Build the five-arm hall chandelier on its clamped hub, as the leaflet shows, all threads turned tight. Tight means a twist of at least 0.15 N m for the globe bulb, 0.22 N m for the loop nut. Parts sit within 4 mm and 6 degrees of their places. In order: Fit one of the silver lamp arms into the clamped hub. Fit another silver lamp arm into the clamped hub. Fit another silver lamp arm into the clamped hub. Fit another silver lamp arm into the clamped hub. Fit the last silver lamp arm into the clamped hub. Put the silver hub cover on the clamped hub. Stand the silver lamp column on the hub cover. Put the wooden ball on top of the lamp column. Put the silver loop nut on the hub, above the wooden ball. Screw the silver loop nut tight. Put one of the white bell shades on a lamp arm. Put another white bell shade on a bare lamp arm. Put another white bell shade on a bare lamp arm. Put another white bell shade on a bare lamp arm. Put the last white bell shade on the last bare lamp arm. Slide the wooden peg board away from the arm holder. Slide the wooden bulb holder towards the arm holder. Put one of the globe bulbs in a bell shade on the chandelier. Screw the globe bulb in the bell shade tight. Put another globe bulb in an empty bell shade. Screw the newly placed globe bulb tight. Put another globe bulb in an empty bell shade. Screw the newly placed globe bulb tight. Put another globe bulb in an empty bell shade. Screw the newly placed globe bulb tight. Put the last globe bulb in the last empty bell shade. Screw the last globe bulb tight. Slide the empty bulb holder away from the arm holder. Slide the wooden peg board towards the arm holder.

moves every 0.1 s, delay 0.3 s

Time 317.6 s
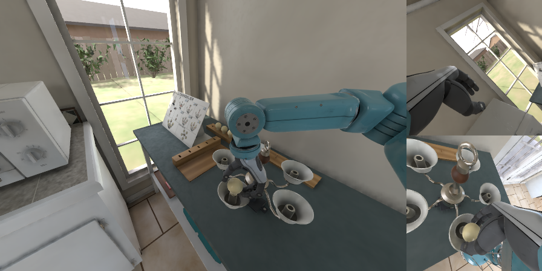C532 R524583314460591514586542471051t515514624i521580625m504580625e589525304 L361458305488582556518557420030t516476624i521431625m504431625e388496234 E487532

Rt500504500i500495500m500495500
Rt500504500i500495500m500495500
Rt500499500i500499500m499500500
R500500499500504500500t500507499i499495499m500498499
R499500498500523500500t501515497i499491498m500496499
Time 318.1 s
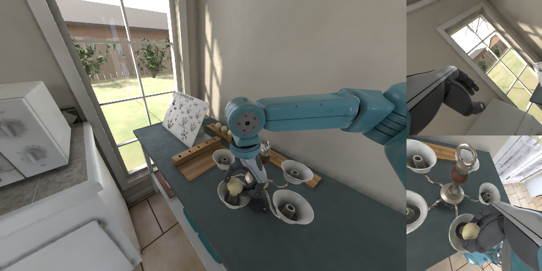C532 R524583314460591514586542470038t515520625i521573626m504573625e589524304 L361458305487582556518557420030t516476624i521431625m504431625e388496234 E487532

R498501497500543500500t501521495i499487497m501494498e497496501
R497501496500554500500
R497500496500557500500t502520495i500486497m500493498e498495499
R497500497500557500500e500495498
R496500498500557500500i499486497
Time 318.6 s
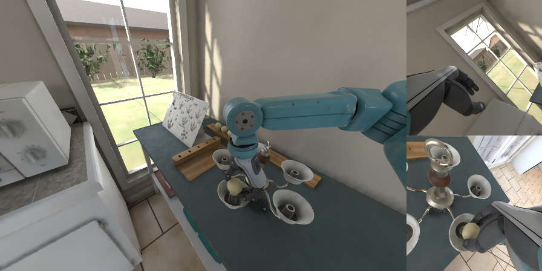C532 R524583314472590532559543432035t515522624i521572625m504572625e588523304 L361457305487582556518557420030t516476624i521431625m504431625e388496234 E487532

R496500498500558500500e503495497
R496500499499558501500e506493495
R496500500500557501500e506494495
R496500502500557500500e505493495
R497500503500557500500e507490493
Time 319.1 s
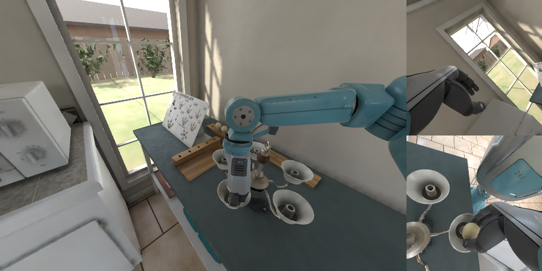C532 R523584313514590540470543415035t515521624i521572625m504571625e589521303 L361458305487582556518557420030t516476624i521431625m504431625e388496234 E487532

R498500503500557501500
R499500503500557501500e507490492
R499500504500558501500
R500500504500558501500e503486491
R501500504500558501500e502486491
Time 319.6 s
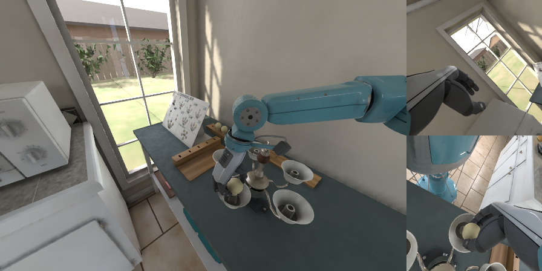C532 R523584314542590509411543482035t515521624i521572625m504571625e592516300 L361458305487582556518557420030t516476624i521431625m504431625e388496234 E487532

R502500504500557500500e500484491
R503500503500557500500e500490494
R503500503500558500500
R504501502500558501500e501500499
R504501501500557500500e499501501
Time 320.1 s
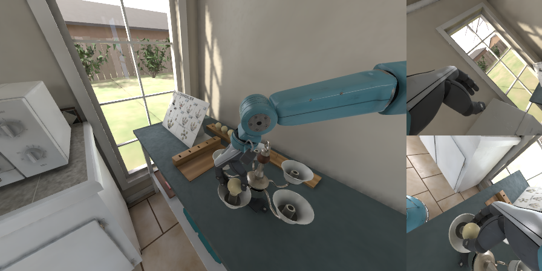C532 R523583314525591466447542574035t515521624i521572625m504571625e593509296 L361457305488582556518557420030t516476624i521431625m504431625e389496234 E487532

R505501500500557500500e497495499
R505500500500558500500e494495500
R504500499500558500500e493497502
R504501498500558500500e492496502
R503500497500557500500e488492501
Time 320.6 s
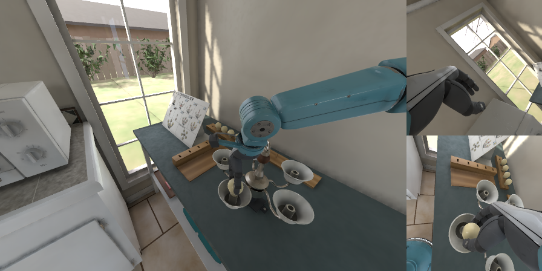C532 R524584314486591460528543586035t515521624i521572625m504571625e592507295 L361458305488582556518557420030t516476624i521431625m504431625e389496234 E487532

R502500497500557499500
R502500497500554499500
R501500498500535500500
R500500499
R500500500500502500500
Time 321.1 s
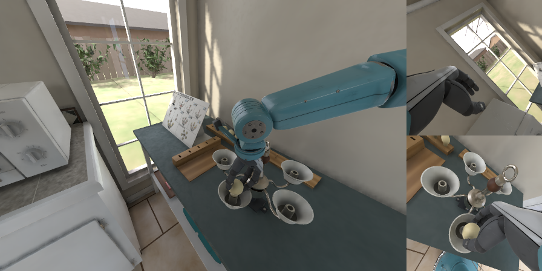C532 R524584314459591491588542520035t515521624i521572625m504571625e586504296 L361458305487582556518557420030t516476624i521431625m504431625e388496234 E487532

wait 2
Rt502510498i500493498m500497499
R500500500499501500500t499500500i500499500m500499500
Rt500499500i500501500m500501500
R500500500500496500500t500499500i500502500m500502500
R499500501501476500500t500499500i500502500m500503500e503501499
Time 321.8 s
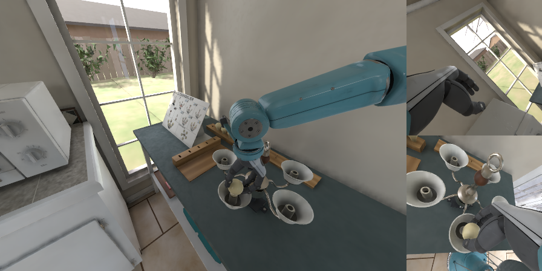C532 R524584314458591495590542509036t515521624i522572625m503572625e585504296 L361458305487582556518557420030t516476624i521431625m504431625e388496234 E487532

R498500503501455500500t500498500i500503500m500503500
R498500503500444500500t500493500i500507500m500507500
R497500503500442500500e513510500
R497500502500442500500t500496500i499504500m501504500
R496500501500441500500m501502500
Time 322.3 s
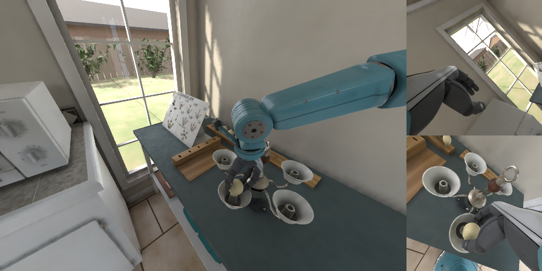C532 R524584314466591475572542554044t515517624i522577626m503576625e589507296 L361458305488582556518557420030t516476624i521431625m504431625e388496234 E487532

R496500501500441500500e510511501
R496500500500442500500e507509501
R496500499500442500500e506512503
R497500498500442500500e505513504
R498500497500442500500
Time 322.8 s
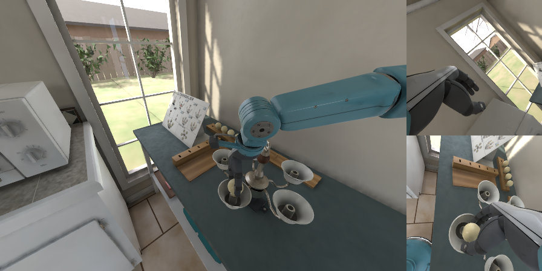C532 R523584314510591459479542588053t515513624i521581626m504581625e594512297 L361457305488582556518557420030t516476624i521431625m504431625e389496234 E487532

R498500497500442500500
R498500497500442500500e499512506
R499500496500442500500
R500500495500441500500e494508506
R501500496500441500500e495508506
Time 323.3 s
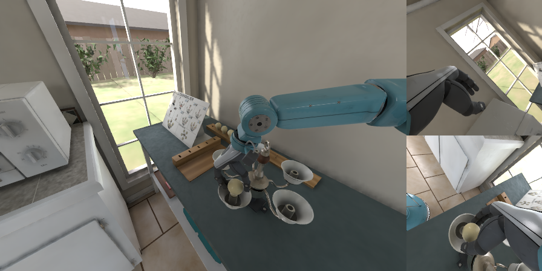C532 R523584314539591484416542534053t515513624i521581626m504581625e595519299 L361458305488582556518557420030t516476624i521431625m504431625e388496234 E487532

R502500497500442500500e492509507
R502500497500442500500
R503500497500442500500e492507506
R504501498500441500500
R504501499500441499500e493505505
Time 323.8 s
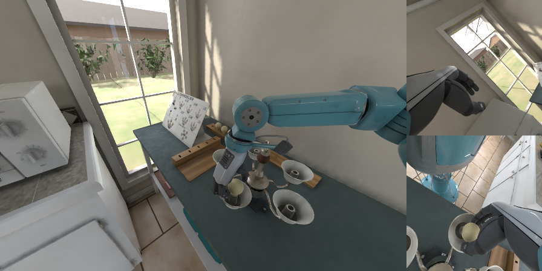C532 R523584313530591530436542436053t515513624i521581626m504581625e592524303 L361457305487582556518557420030t516476624i521431625m504431625e388496234 E487532

R504500499500442499500e494504504
R504499500500442500500e495504503
R504500502500442500500e498504502
R503500503500442500500e499502501
R503500503500442500500
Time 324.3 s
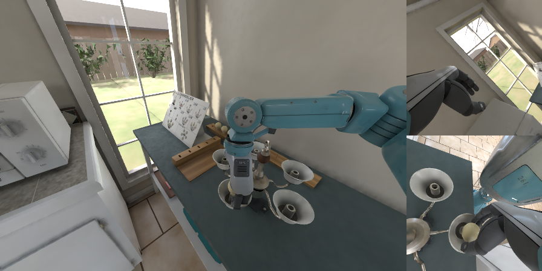C532 R524583313488591540525542413053t515513624i521581626m504581625e589526305 L361457305488582556518557420030t516476624i521431625m504431625e389495234 E487532

R502500503500442500500
R502501503500446500500e504503499
R501501502500465500500
hold
hold
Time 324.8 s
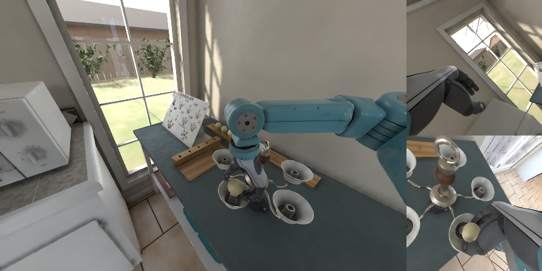C532 R524584314460591514585542468053t515513624i521581626m504581625e590529305 L361458305488582556518557420030t516476624i521431625m504431625e388496234 E487532

hold
Rt500503500i500497500m500497500
R499499500t500506500i500495500m500495500
hold
Rt500505500i500495500m500495500
Rt500504500i500495500m500495500
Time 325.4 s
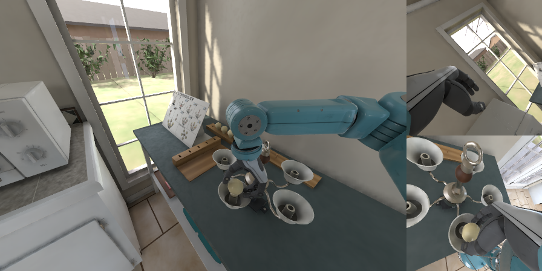C532 R524584314459591510588542478046t515516624i521577626m504577625e590529305 L361457305487582556518557420030t516476624i521431625m504431625e388496234 E487532

Rt500504500i500495500m500495500
Rt500504500i500499500m500495500
R500500500500504500500i500497499m500499499
R499500498501523500500t501511498i500492498m500498499
R498500497501544500500t502518496i500487497m500495498
R498500497500554500500t502519495e496497501
